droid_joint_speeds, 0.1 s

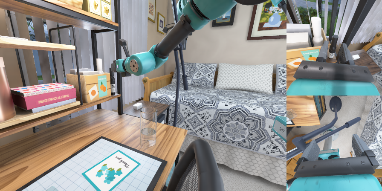R joints -13 24 91 -21 71 21, 611 -256 266, 0 0 -100, 0 -100 0, 94. L joints -20 60 73 -8 -28 -12, 897 -57 156, 88 -46 -12, -46 -89 -1, 34. Camera 532 526 189, 34 -90 -26, -93 -36 2

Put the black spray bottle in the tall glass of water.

[0.00, 0.00, 0.00, 0.00, 0.00, 0.00, 0.00, -0.01, 0.16, -0.31, -0.21, 0.14, 0.10, 0.64]
